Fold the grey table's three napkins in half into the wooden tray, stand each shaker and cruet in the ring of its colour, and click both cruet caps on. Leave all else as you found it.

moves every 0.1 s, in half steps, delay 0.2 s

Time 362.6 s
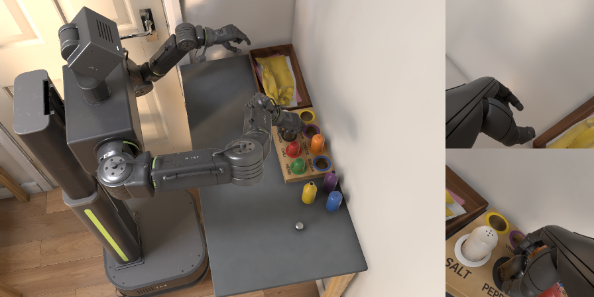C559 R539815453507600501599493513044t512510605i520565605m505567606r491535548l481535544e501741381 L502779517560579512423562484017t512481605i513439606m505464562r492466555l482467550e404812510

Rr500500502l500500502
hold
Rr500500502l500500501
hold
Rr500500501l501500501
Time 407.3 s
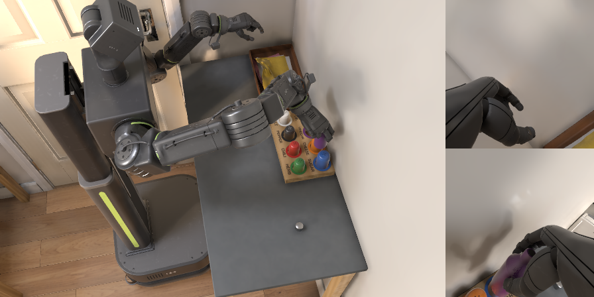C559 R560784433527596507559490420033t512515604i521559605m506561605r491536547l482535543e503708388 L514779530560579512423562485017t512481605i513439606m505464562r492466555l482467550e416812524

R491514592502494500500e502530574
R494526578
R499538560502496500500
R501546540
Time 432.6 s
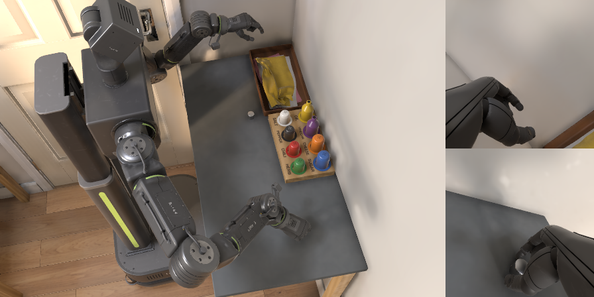C559 R541825371511598519590498457017t513519604i513560606m505538556r491534551l482533546e471747322 L514779529561579512423562486017t512481605i513439606m505464562r492466555l482467550e416812525

Rr500500502l500500502
Ri499499499m500500501
Rr500500502
hold
Rr500500502l500501501
hold
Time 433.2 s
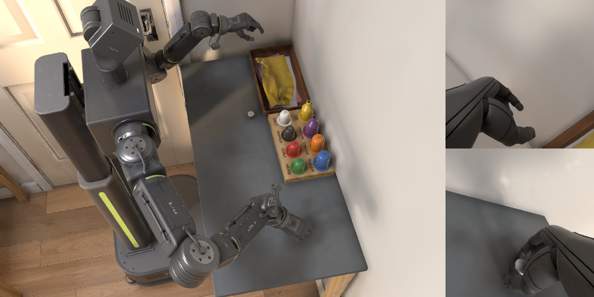C559 R541825371511598519590498457017t513518604i513560605m505536562r492534554l482532549e471747322 L514779529561579512423562486017t512481605i513439606m505464562r492466555l482467550e416812525

hold
R494498498
R492498495
R491498493
R491498493
hold
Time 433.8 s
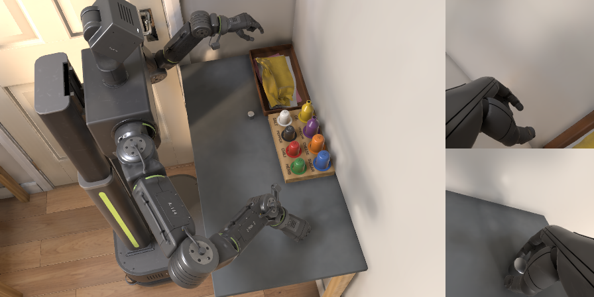C559 R540825370511598519590498457017t513518604i512560605m505536562r492534555l482533550e471747322 L514779529560579512423562486017t512481605i513439606m505464562r492466555l482467550e416812525

hold
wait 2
Rt500505500i500497500
hold
Ri500497500
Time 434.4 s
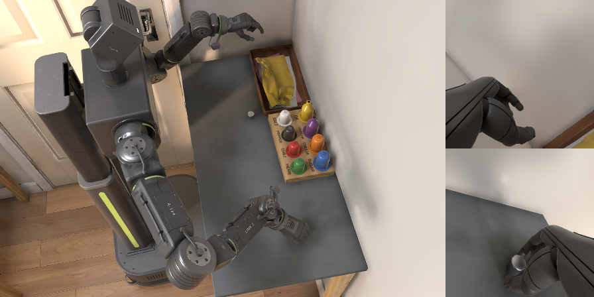C559 R540825370511598519590498457017t513518604i512560605m505536562r492534555l482533550e470747321 L514779529560579512423562486017t512481605i513439606m505464562r492466555l482467550e416812525

Rt500504500i500496500
Rt500504500
Rt499500500i500501500
Rt500505499i501495499r500500499
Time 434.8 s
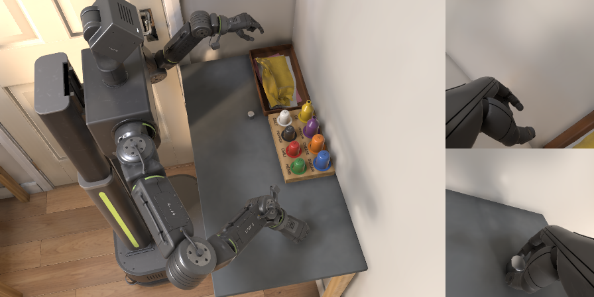C559 R540825370511598519590498457011t513523605i513557605m505536562r492534555l482533550e470747321 L514779529561579512423562486017t512481605i513439606m505464562r492466555l482467550e416812524

Rt501511497i502489497m500500497r500500497l501500498
Rt501514496i502486496
hold
Rt502514495i502486496m500500497r500500498l501500498
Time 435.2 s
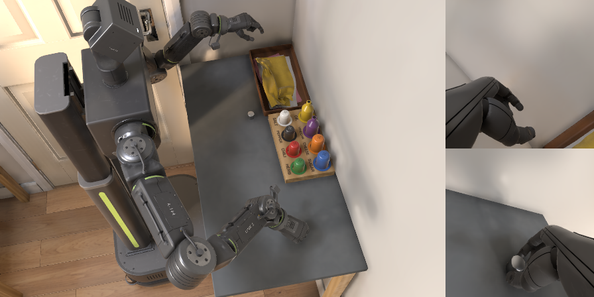C559 R540825370511598519590498457009t513524605i513556605m505536562r492534554l482533550e470747321 L514779529560579512423562486017t512481605i513439606m505464562r492466555l482467550e416812524

Rr500500498
Rm500500497r500500498l500500498
Rt501513496m500500497r500500498l500500498
hold
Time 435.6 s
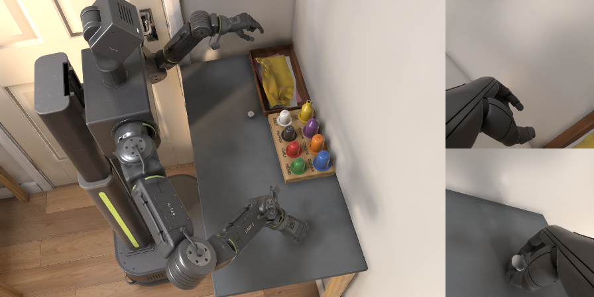C559 R540825370511598519590498457008t514526604i513555605m505537558r492534552l483533547e470747321 L514779529561579512423562486017t512481605i513439606m505464562r492466555l482467550e416812525

Rt500513496m500500498r500500498l500500498
hold
hold
Rm500501499r500501498l500501499
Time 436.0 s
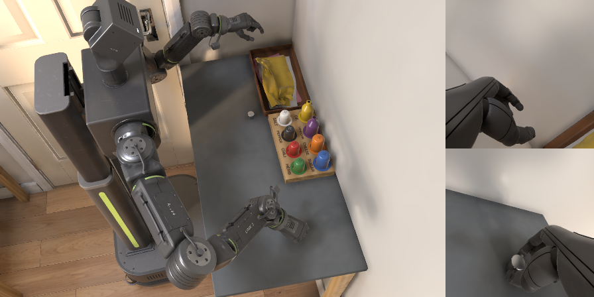C559 R540825370511598519590498457008t514526604i513555605m505537555r492534550l482533545e470747321 L514779529561579512423562486017t512481605i513439606m505464562r492466555l482467550e416812525

hold
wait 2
R498484500
R498470502
R498450504
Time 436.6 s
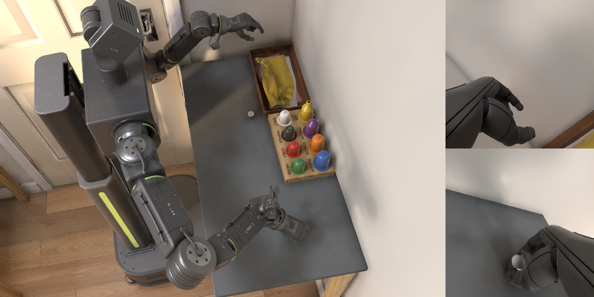C559 R540825370511598519590498457008t513526604i513555605m505538553r492535547l482534543e470747321 L514779529561579512423562486017t512481605i513439606m505464562r492466555l482467550e416812525

R499436512
R502426528500502500500
R504424546500506500500e523480510
R507430567500510500500e548478524
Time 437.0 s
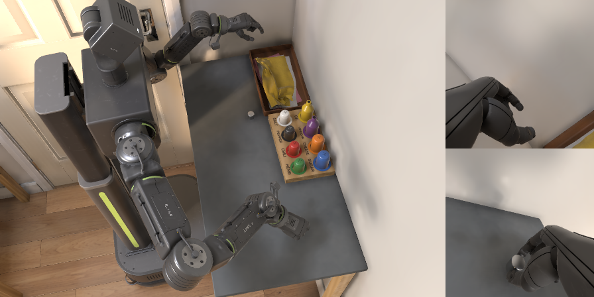C559 R540819370511598519590498457008t513526604i513555605m505538553r492535547l482534543e467746320 L514779529561579512423562486017t512481605i513439606m505464562r492466555l482467550e416812525

R507436583500512500500t501513496m500500499r500501500l500501499e567472541
R510446597500516500500
R512450605500516500500
R513456615500518500500e602464586
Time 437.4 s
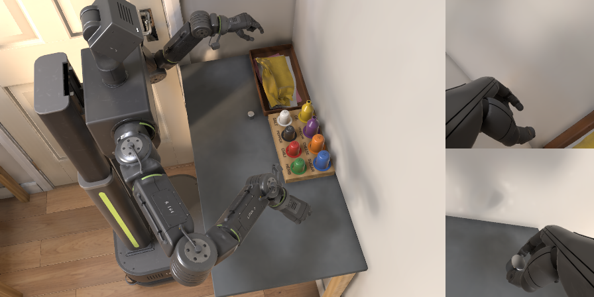C559 R541808379512598518588498453008t513526604i513555605m505538553r492535547l482534543e473743323 L514779529561579512423562486017t512481605i513439606m505464562r492466555l482467550e416812524

R515458620500518500500e602446604
R516460624500520500500e600424626
R520460624498520500500e589414639
R524462624498520500500e576416650
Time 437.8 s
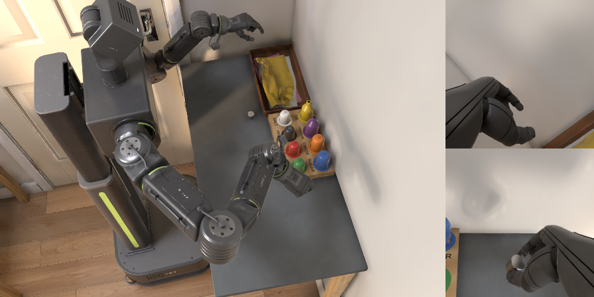C559 R543801397513598517584499445008t514526604i513555605m505538552r492536547l482535542e488737335 L514779529560579512423562485017t512481605i513439606m505464562r492466555l482467550e416812524

R528464623500520500500e558422653
R531468619500518500500e542426658
R533472615500518500500e526432659
R532478609500516498500e512440657
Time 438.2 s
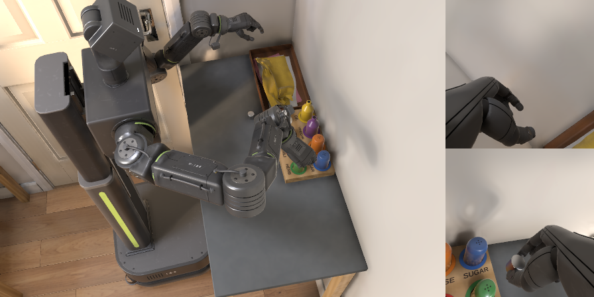C559 R547795416515598515577498436008t514526604i513555605m505538552r492536547l482535542e502724358 L514779530560579512423562485017t512481605i513439606m505464562r492466555l482467550e416812524

R530484607500516498500e502458649
R524490600500514498500e502486633
R521496592500512498500e501508608
R516502577502510500500e503522585
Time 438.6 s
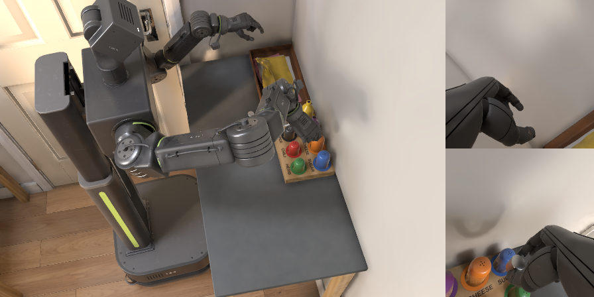C559 R553791434516598513570498429008t514526604i513555605m505538552r492536547l482535542e505714383 L514779530560579512423562485017t512481605i513439606m505464562r492466555l482467550e416812524

R511504561502508500500
R505504539
hold
hold
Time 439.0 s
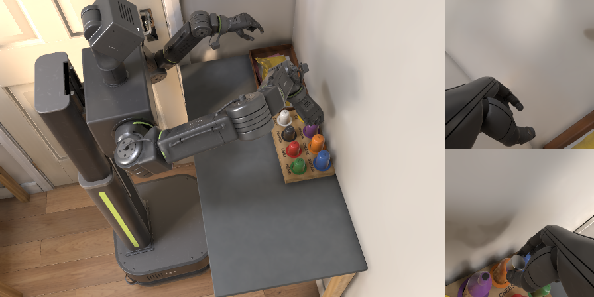C559 R556791448517598512565498424008t514526604i513555605m505538552r492536547l482535542e505716399 L514779530560579512423562485017t512481605i513439606m505464562r492466555l482467550e416812524

hold
hold
hold
hold
R500498496
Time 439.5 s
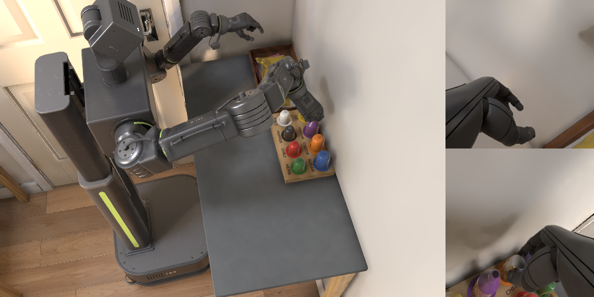C559 R557792451517598512565498424008t514526604i513555605m505538552r492536547l482535542e505717401 L513779530561579512423562485017t512481605i513439606m505464562r492466555l482467550e416812524

R500498494
hold
hold
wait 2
R500500504
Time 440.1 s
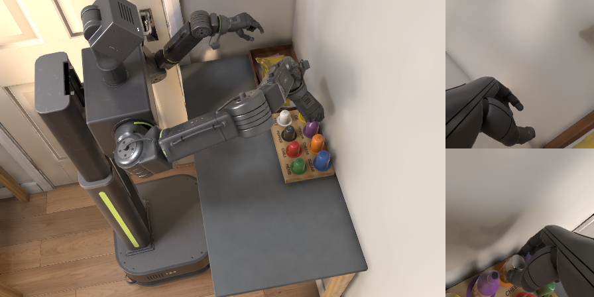C559 R557792450517598512565498424008t514526604i513555605m505538552r492536547l482535542e505717401 L513779530561579512423562485017t512481605i513439606m505464562r492466555l482467550e416812524

R501504512
R501508518
R502510520
R503514516
R503518514
